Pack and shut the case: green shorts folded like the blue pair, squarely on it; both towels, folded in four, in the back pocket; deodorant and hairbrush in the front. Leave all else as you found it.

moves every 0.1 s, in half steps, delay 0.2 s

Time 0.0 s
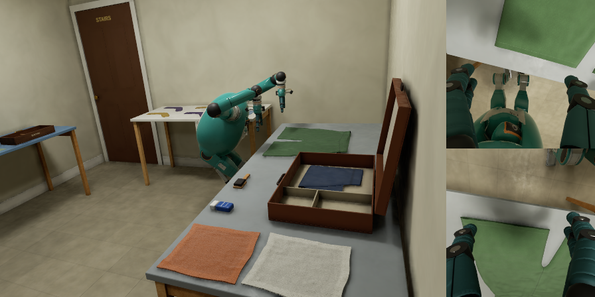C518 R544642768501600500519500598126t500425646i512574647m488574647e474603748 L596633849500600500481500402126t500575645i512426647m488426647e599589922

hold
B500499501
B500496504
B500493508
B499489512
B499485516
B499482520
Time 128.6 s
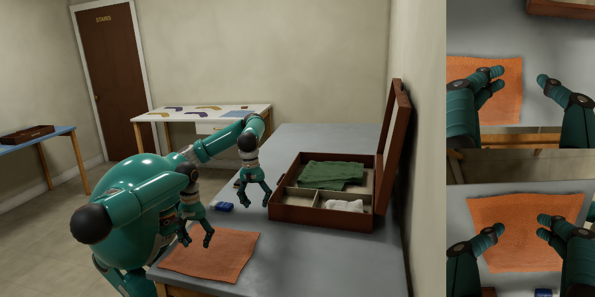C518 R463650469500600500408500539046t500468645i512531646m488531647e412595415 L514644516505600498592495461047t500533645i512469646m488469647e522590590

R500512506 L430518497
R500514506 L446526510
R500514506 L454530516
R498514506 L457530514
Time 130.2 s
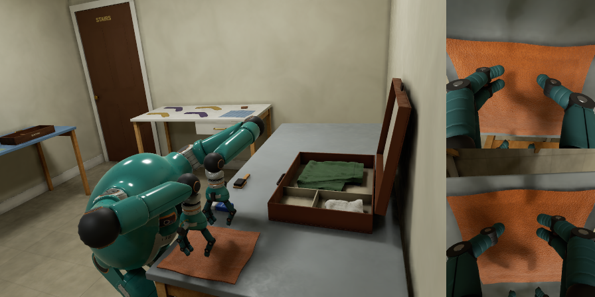C518 R462662473500600500408500539046t500468645i512531646m488531647e416597414 L480662517500600500592500461047t500533645i512469646m488469647e521591578

R500530500 L500526500
R499526502 L500522500e500506494
R499524502 L500522500
R500518500 L500516500
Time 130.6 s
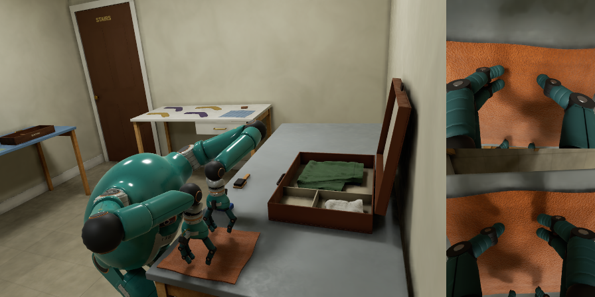C518 R462669473500600500408500539046t500468645i512531646m488531647e418601414 L480669517500600500592500461047t500533645i512469646m488469647e522595576

R501512498 L500512500
R500508500 L500508500
R500508500 L500508500
hold
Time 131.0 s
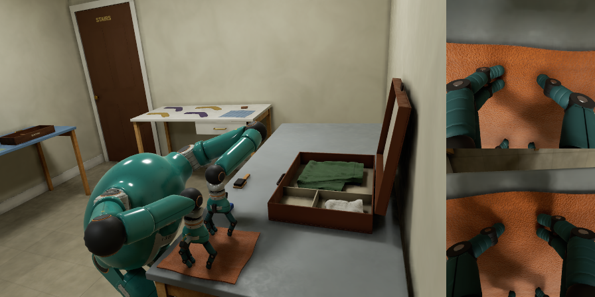C518 R462673473500600500408500539046t500468645i512531646m488531647e419603414 L480672517500600500592500461047t500533645i512469646m488469646e523596575

R500506500
Rt500500501i500500501
Li500500501
Rt500503501i500496501m500496501 Lt500496500i500504500m500504500
Rt500505500i500495500 Lt500495500
Rt500505500i500495500m500495500 Li500505500m500504500
Rt500506500i500495500m500494500 Lt500495500i500504500m500504500
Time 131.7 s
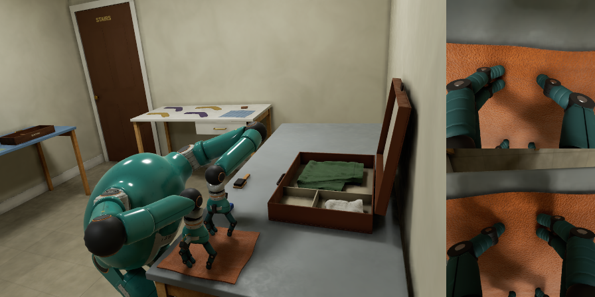C518 R462673473500600500408500539044t500469646i512530647m488530647e419603414 L480673517500600500592500461044t500531645i512470646m488470646e523597575

Rt500506500i500495500m500494500 Lt500495500i500504500m500504500
Rt500505500i500495500m500495500 Li500504500m500504500
Rt500506500i500495500m500495500 Lt500496500i500504500m500504500
Rt500505500i500495500m500495500 Lt500496500i500504500m500504500
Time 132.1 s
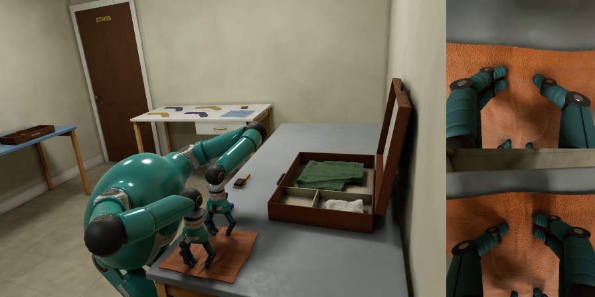C518 R462673473500600500408500539033t500475646i512525647m488524647e419603414 L480673517500600500592500461035t500526645i512474646m488474646e523597575

Rt500505500i500495500m500495500 Lt500496500i500504500m500504500
Rt500505500i500495500m500495500 Lt500496500i500504500m500504500
Rt500505500i500495500m500495500 Lt500496500i500504500
Rt500505500i500496500m500495500 Lt500496501i500504501m500504501
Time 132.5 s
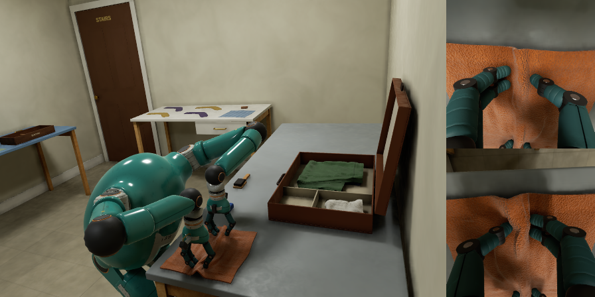C518 R462673473500600500408500539022t500480646i512520646m488519647e419603414 L480673517500600500592500461026t500522645i512479646m488478646e523597575

Rt500505500i500496500m500495500 Lt500496501i500504501
Rt500505500i500496500m500495500 Lt500495500i500504500m500504500
Rt500505500i500496500m500495500 Lt500494500i500505500m500505500
Rt500501500i500495500m500495500 Lt500494500i500505500m500505500
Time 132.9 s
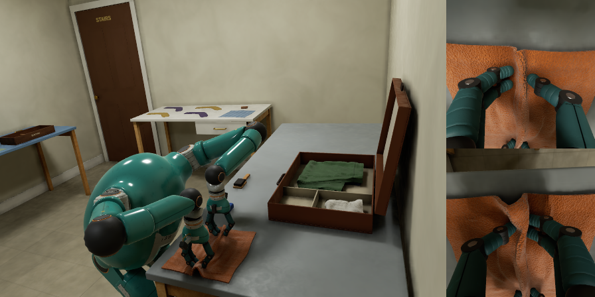C518 R462673473500600500408500539012t500486645i512515646m488514646e419603414 L479672517500600500592500461018t500517646i512483647m488482647e523597575

Rm500495500 Lt500494500i500505500m500504500
Ri500494500m500494500 Lt500494499i500505500m500505500
Rt500501500i500499500m500494500 Lt500494499i500505500m500505500
Rm500493499 Lt500494499i500506500m500505500
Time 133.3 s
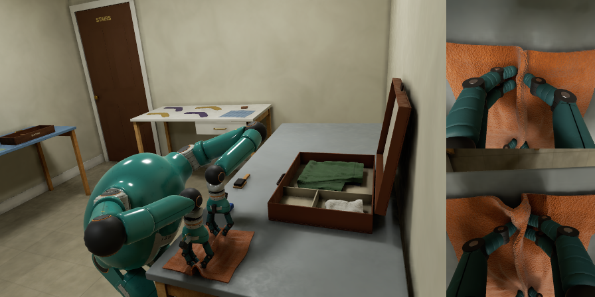C518 R462673473500600500408500539010t500486646i512514647m488511647e419603414 L479672517500600500592500461008t500511646i512487647m488486647e523597575

Rt500507497i500494497m500494497 Lt500499499m500506499
Rt500520490i500484493m500485492 Lt500492496i500507497m500507497
Rt500531482i500475488m500477487 Lt500478489i500516493m500517493
Rt500532480i500476488m500476486 Lt500468480i500524487m500525487
Lt500466477i500526485m500526486
